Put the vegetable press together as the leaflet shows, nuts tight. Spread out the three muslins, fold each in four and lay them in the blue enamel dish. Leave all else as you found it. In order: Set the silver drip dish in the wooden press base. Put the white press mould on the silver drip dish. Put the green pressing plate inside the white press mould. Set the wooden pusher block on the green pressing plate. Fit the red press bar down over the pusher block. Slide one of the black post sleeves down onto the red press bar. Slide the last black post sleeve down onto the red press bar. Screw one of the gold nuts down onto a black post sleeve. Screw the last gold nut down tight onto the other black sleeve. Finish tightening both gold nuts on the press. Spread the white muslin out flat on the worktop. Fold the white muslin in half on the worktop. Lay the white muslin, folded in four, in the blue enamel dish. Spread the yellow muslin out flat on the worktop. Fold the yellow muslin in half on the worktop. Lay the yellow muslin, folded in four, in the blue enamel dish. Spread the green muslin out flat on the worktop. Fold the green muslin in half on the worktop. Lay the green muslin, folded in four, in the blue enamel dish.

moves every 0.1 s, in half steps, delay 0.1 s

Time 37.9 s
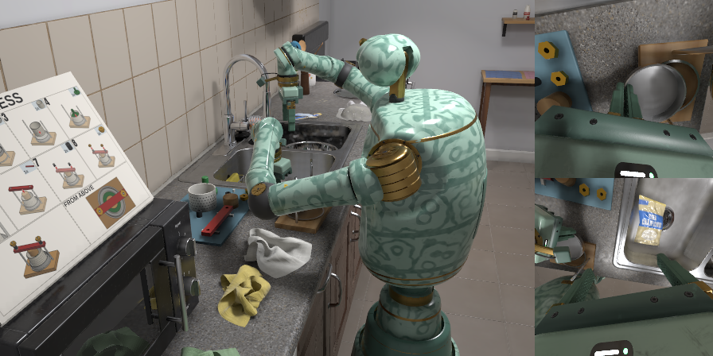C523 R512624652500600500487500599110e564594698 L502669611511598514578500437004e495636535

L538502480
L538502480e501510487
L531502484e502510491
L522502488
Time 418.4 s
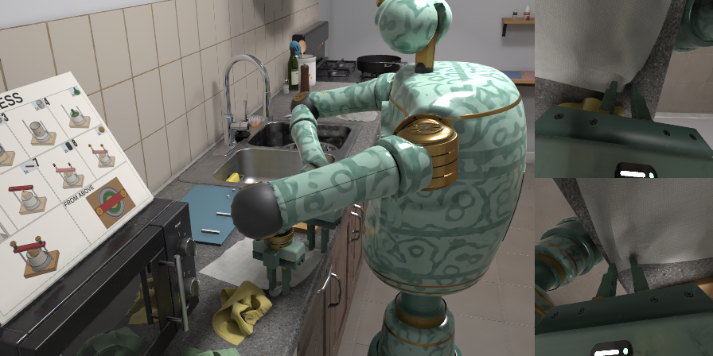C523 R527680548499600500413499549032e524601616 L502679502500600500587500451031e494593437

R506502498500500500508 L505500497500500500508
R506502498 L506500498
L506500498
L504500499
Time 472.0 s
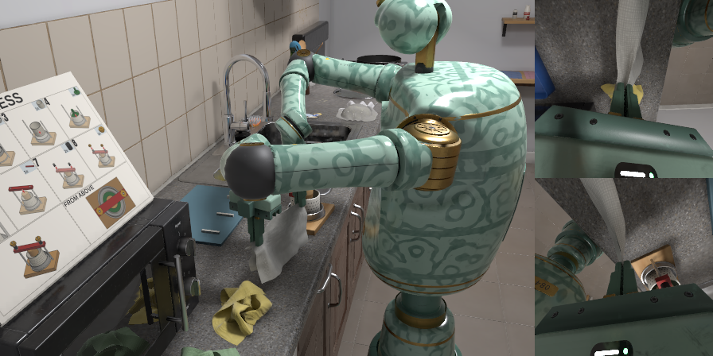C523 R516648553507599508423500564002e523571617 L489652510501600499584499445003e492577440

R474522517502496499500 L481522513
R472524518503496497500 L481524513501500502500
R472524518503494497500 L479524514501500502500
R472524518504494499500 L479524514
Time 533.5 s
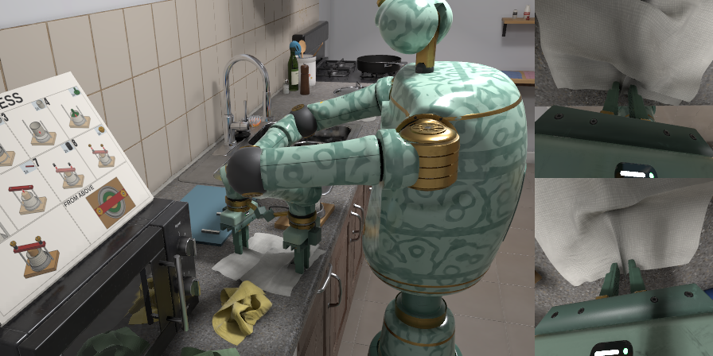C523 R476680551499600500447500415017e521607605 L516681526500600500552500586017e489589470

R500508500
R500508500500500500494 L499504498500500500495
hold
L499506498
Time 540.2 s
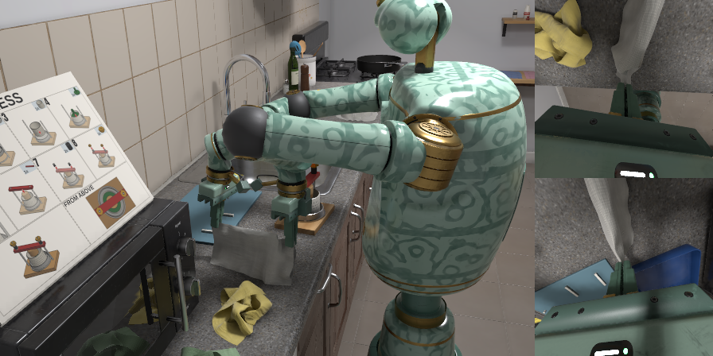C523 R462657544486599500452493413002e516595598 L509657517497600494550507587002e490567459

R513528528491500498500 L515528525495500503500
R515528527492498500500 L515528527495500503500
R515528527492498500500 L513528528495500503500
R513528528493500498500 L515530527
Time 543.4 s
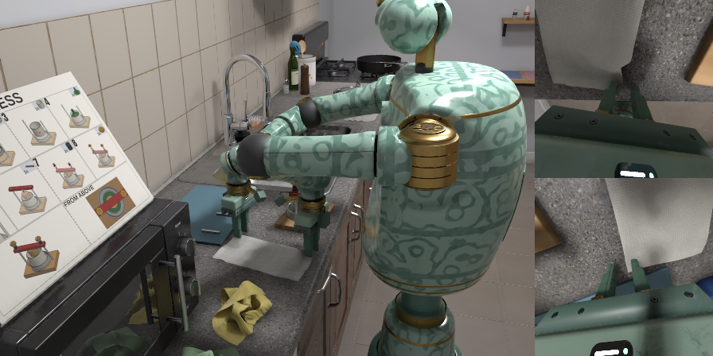C523 R475678571500600500450500413026e527605618 L523679543500600500550500587026e493589487

hold
hold
hold
R502482501 L502484501
R502466501500502500503 L502466501501502502503
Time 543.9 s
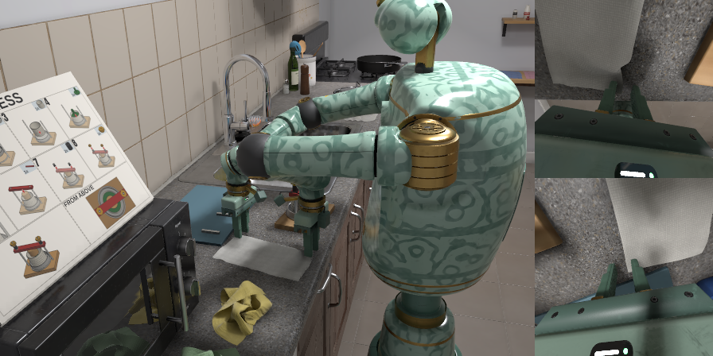C523 R475677571500600501450500413026e527604619 L523678543500600500550500587026e493588487

R504460501500510500500 L500460500503512503500
R504462499500522500506 L494462493505522505505
R507468494500530500500 L486468485505528505500
R508472490502534501504 L477474477506532507505
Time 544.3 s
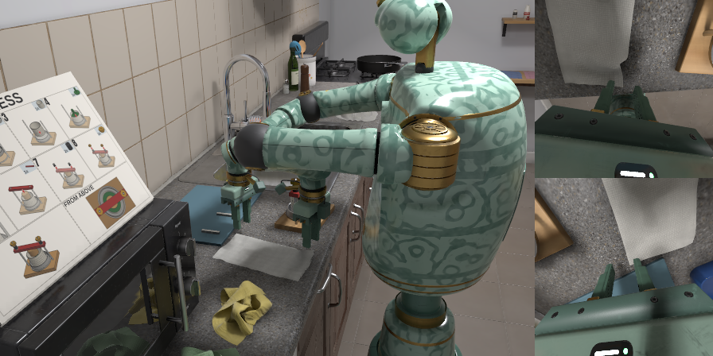C523 R476670571499600500439500421034e527600621 L522670542498600504561499579033e492582484

R511478487502534501500 L472480470506534507500
R512480484502534501504 L466482465506534507504
R514486482502536501500 L463484462506534507500
R516488481502536501504 L461488463506534507504
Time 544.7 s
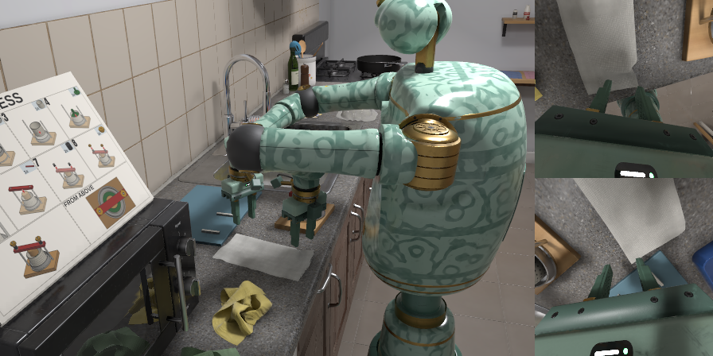C523 R478666568499600502423500437042e526597621 L516666536495599509577499564042e490580475

R516490481502534501500 L463492468505534505500
R516492483502534501500 L462494475505534505500
R515496486502534501500 L466496482507534504500
R515500488502534499500 L470498487507534504500
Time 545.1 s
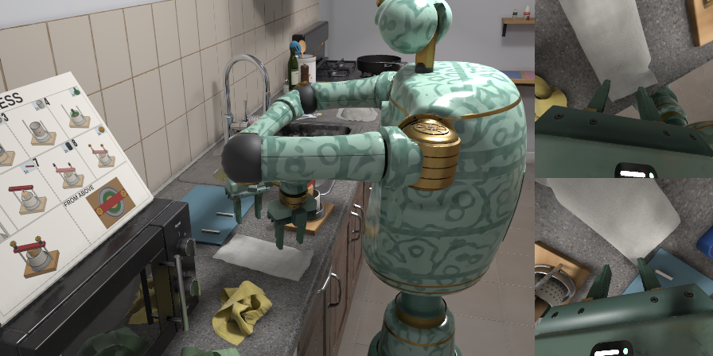C523 R481664564498600505409500459046e525594620 L508664530494599515591499542046e489580461

R515500488502536499500 L471500491507534502500
R515498488502534499500 L469500494509534502500
R518500489504534499500 L468500496509536502500
R518500489504534499500 L468500496508534500500
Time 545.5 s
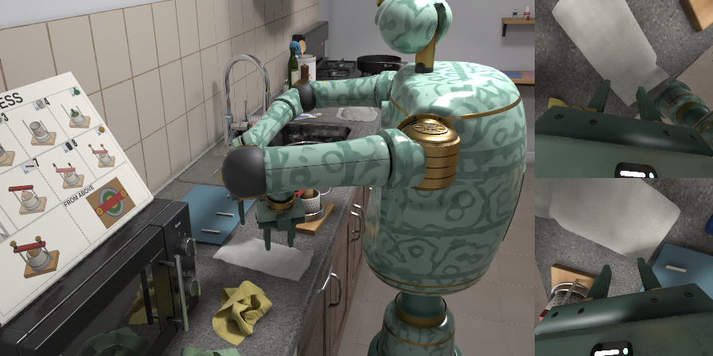C523 R485665562500600507401501487046e523591617 L500665528498597524599499514046e490583450

R518500489504534501500 L468502498508534500500
R520502489504536501500 L469502500508534500500
R521502486502536499500 L469504502509534502500
R521502486502534499500 L470504504509536502500
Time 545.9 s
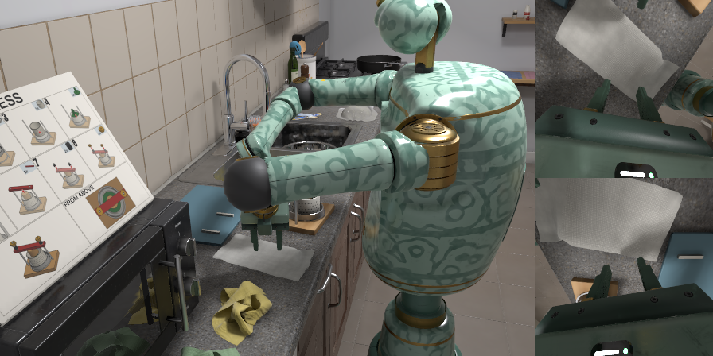C523 R488665560501600509400500510046e522590616 L494665528504596529600498493046e491585445

R521502486504534499500 L472504505508536500500
R523506486504534499500 L475508507508534500500
R526516483504534499500 L478518512508534498500
R526524483504532499500 L481528515505534497500
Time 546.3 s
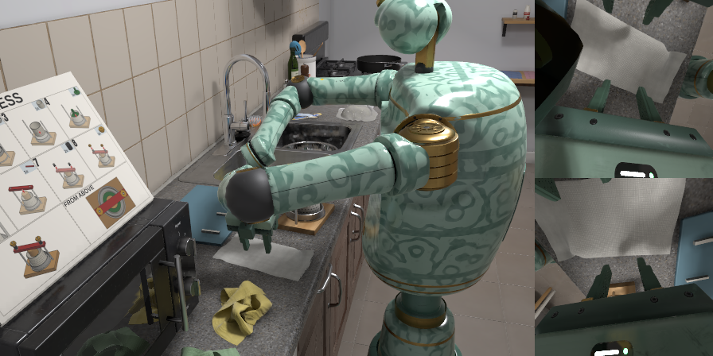C523 R493666556504599511406500535046e521588613 L488667529512594533595499467046e491589444

R521532486502524499500 L485530512504528499500
R516532490502516499500 L490526511502520499500
R511520495 L495514505500510500500
hold
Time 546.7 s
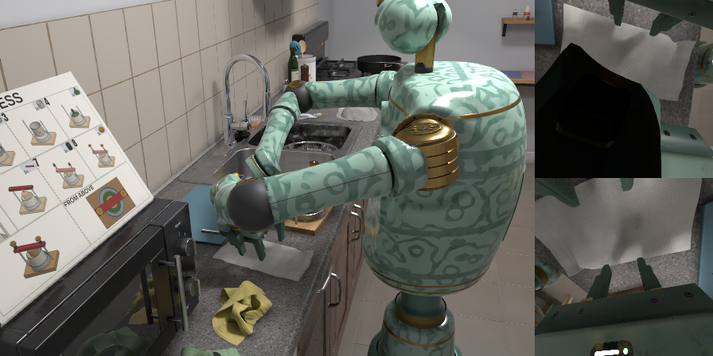C523 R497673554507599512413500549046e519591610 L485673532520593532587499451046e491596448

hold
hold
R499502498500500500503 L502504499500500500503
R499508498498500501504 L504508499499500502504
R500512500 L506514498495500503500
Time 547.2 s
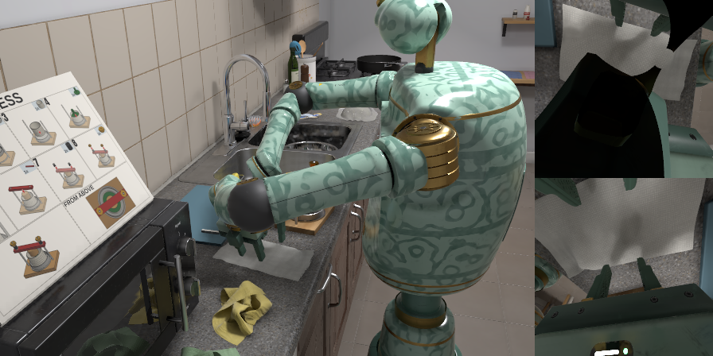C523 R497673554506599512413500549050e519592610 L485674532520593532587499450050e491597449

R498516501 L508516500493500504500
R498518501 L508518500493498504500
R498518499498500501500 L508518498493500506500
R499514498 L506514498
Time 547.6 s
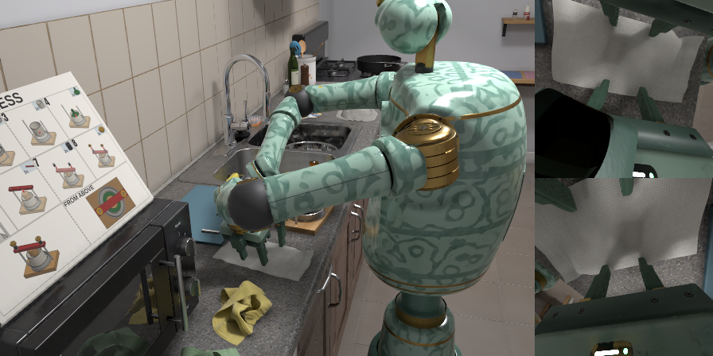C523 R497677554506599511413500549050e520595609 L486677532517595528587499451050e491597452

R500508500499500502503 L506510498497500503500
R500504500
R500500500500500500500
R502500499500500500497
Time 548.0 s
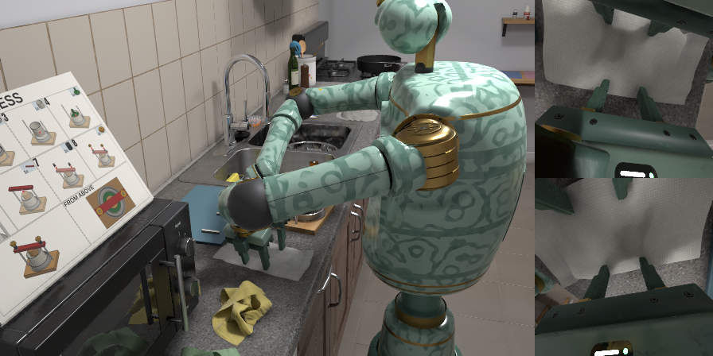C523 R496679554505599510413500549053e520596609 L487679531515596525587500450050e491597452

R502498499500500500500
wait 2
R500500500
hold
R500500500500500500503
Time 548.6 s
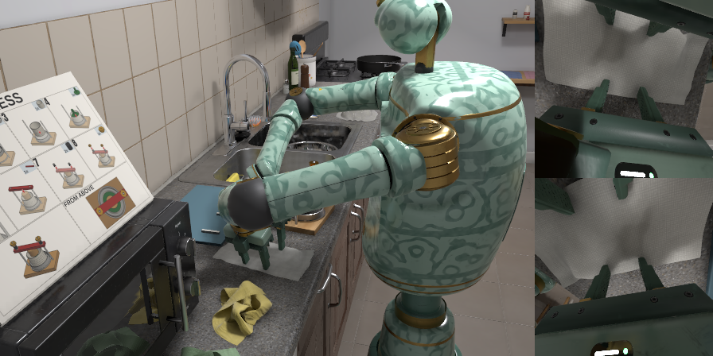C523 R497679554506599510413500549050e520595610 L487679532515596526587500450050e491597452

hold
R502502499500500500497 L501502502
R502504499 L502506501
R502506501 L502506501
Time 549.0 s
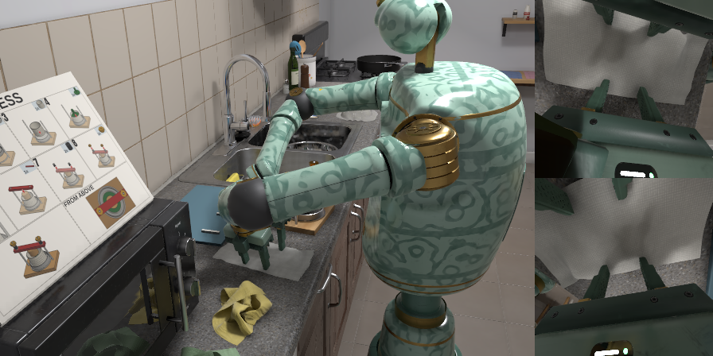C523 R496679554506599510413500549051e520596609 L487679532515596525587500450050e491598452

R502508501 L502506501
R501508502 L502506501
R501508502
R501508502500500500503 L501506502500500500503
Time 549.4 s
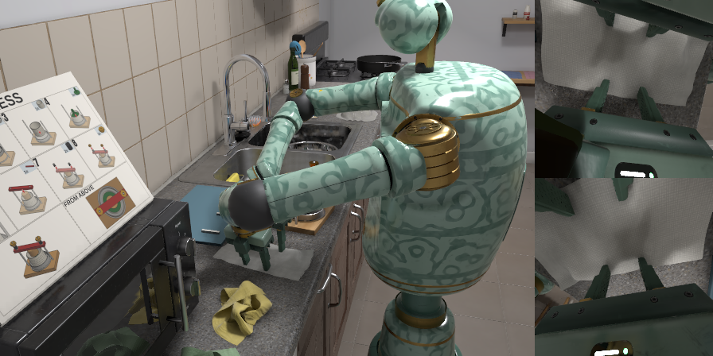C523 R497680554506599510413500549050e520596609 L488680532515596526587500450050e491598453

L501506502500500500503
L500506500
L500506500500500500497
hold
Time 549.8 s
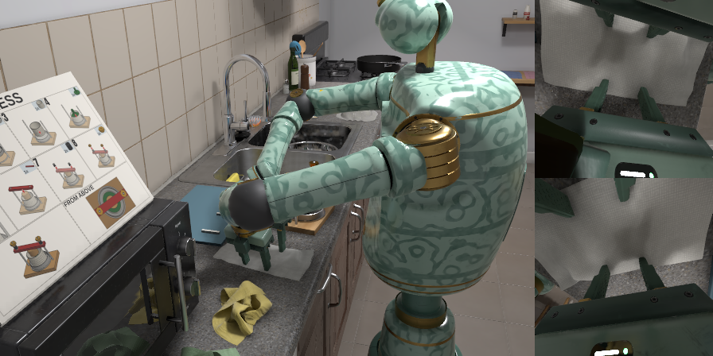C523 R497680554505599510413500549052e520597610 L488680532515596525587500450053e491598453

hold
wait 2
R501506502502500499493 L500506500500500500496
hold
hold
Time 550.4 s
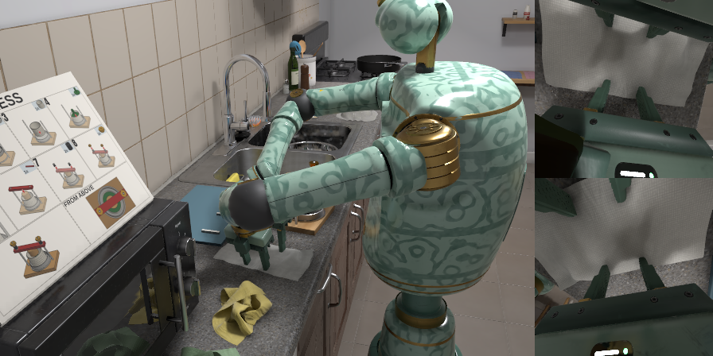C523 R497680554505599510413500549053e520596610 L488680532515596525587500450046e491598453

hold
R501506502500500500497 L500506500500500500496
hold
hold
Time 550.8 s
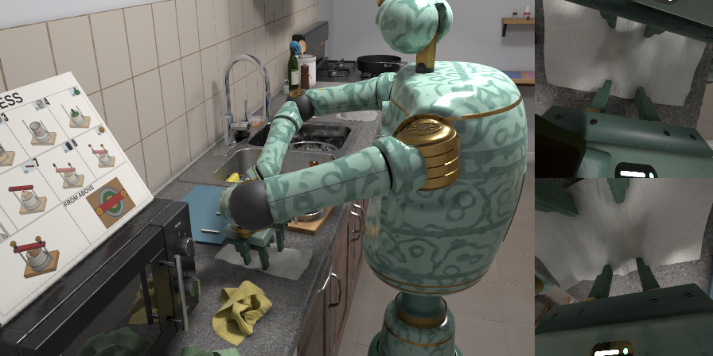C523 R497680554505599510413500549043e520596609 L488680532515596526587500450043e491598453

hold
R501508502502500499494 L500508500500500500494
hold
R501506502 L499506498
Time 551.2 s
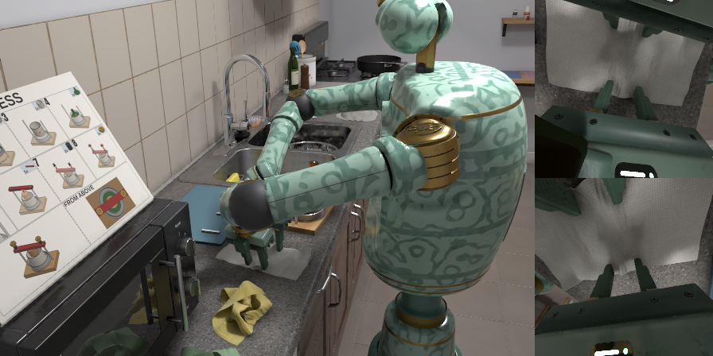C523 R497680554505599510413500549037e520596609 L488680532515595526587500450037e491598453

hold
R501506502500500500496 L500508500500500500497
hold
L499506498
hold
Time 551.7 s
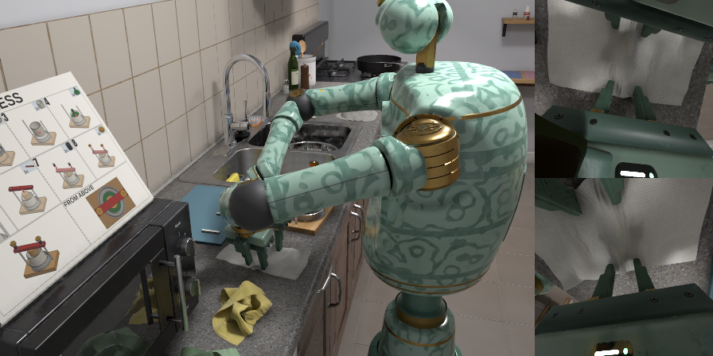C523 R497680554505599510413500549034e520596610 L488680532515595526587500450034e491598453

R501508502502500499495 L500506500498500501494
hold
R501506502
L499508498
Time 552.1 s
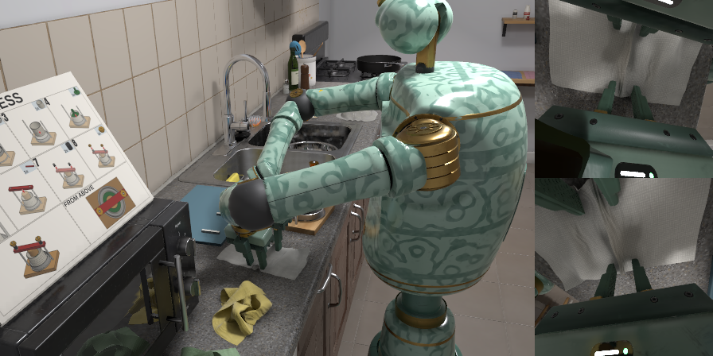C523 R497680554505599511413499549029e520596609 L488680532515596525587500450028e491598453

R501506502500500500496 L499508498500500500496
hold
L499506498
hold
R501506502502500499495 L500508500500500500495
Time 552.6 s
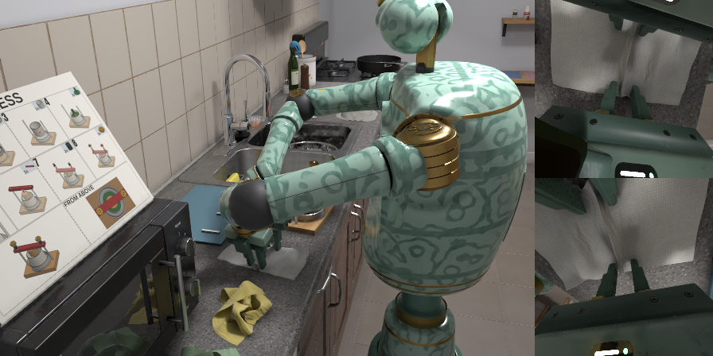C523 R497680553505599510413500549025e520596609 L488680532515596525587500450025e491598453

hold
L499506498
hold
R501508502500500500495 L500508500500498500496
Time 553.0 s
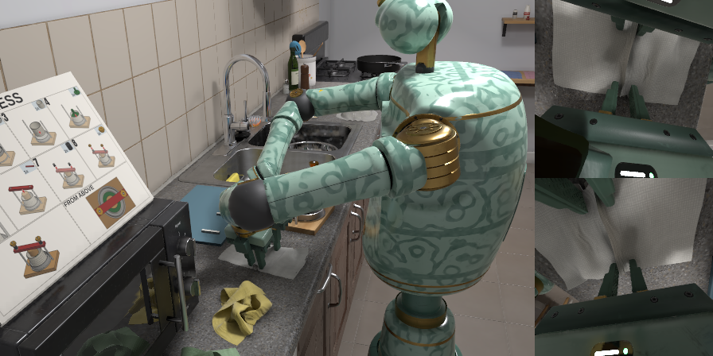C523 R497680554505599511413500549021e520596609 L488680532515596525587500450020e491598453

hold
R501506502 L499506498
hold
R501506502499500498495 L500508500500500500494
hold
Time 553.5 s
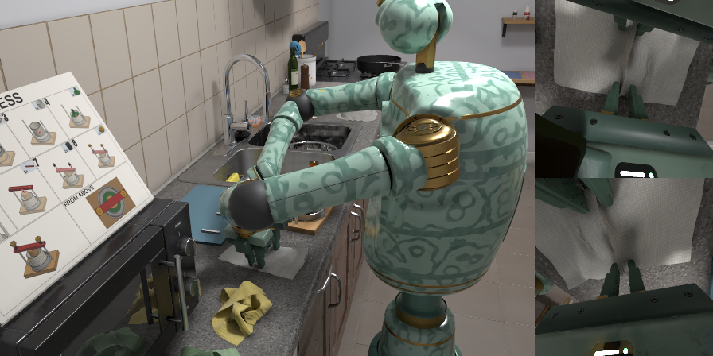C523 R497680554505599510413500549016e520596609 L488680532515595526587500451017e491598453

hold
R501508502 L498506499
R501508502502500499496 L498506499498500501497
R501506502
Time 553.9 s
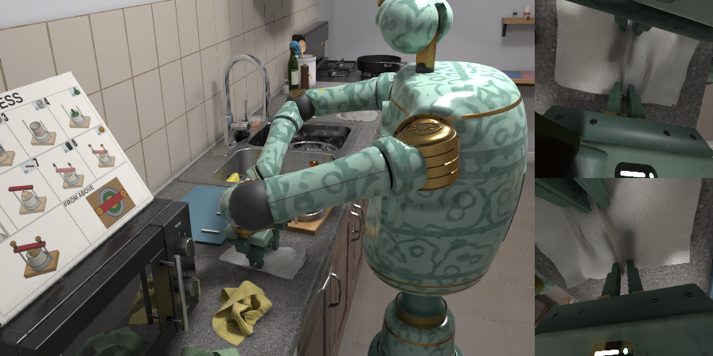C523 R497680553506599510413500549011e520597610 L488680532515595526587500451008e491598453

L500508500500500500500
hold
L500506500500500500497
hold
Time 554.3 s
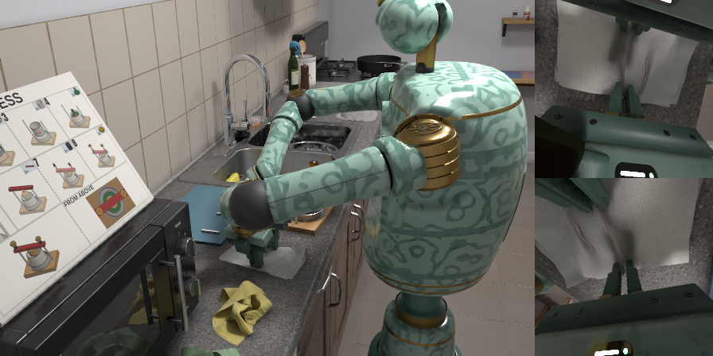C523 R497680553506599510413500549011e520596609 L488680532515596526587500451003e491598453

R501508502 L498506499500500500504
L498508499
R500500500500500500500 L500500500
hold
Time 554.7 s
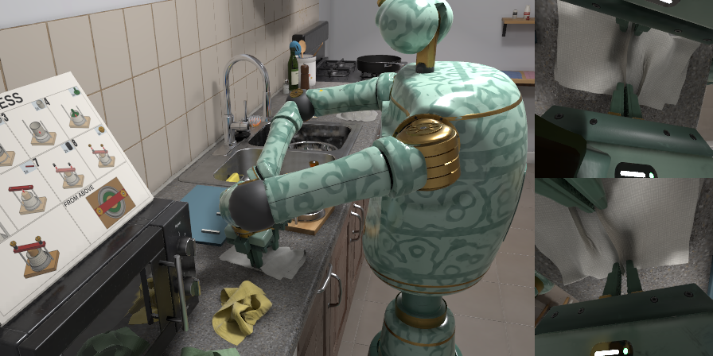C523 R497680553505599510413500549010e520596609 L488680532515595526587500451004e491598453

R499502502500500500496
R501502502
hold
R500500500500500500503
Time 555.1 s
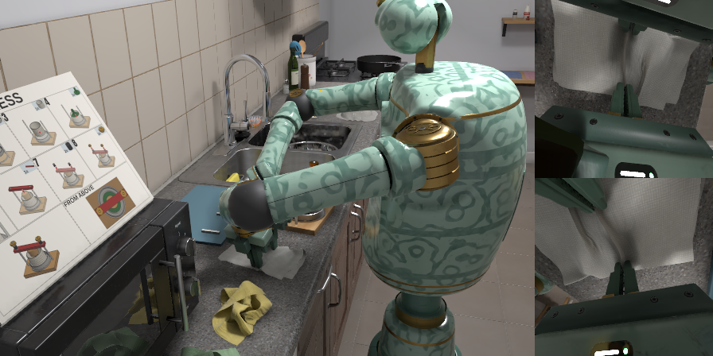C523 R496680553505599510413500549004e520596609 L488680532515595526587500451004e491598453

hold
R502500499500500500495 L500500500500500500495
hold
hold
hold
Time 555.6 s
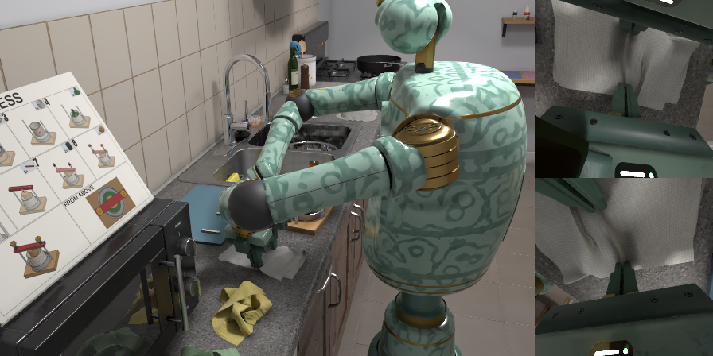C523 R497680553505599510413500549003e520596609 L488680532515595526587500451002e491598453

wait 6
R500492500 L500492500
R502482499 L500482500498500501500
R504468499 L500468500497500503500
R504460499 L501460502495500503500
R501456498498502501500 L499456502495500503500
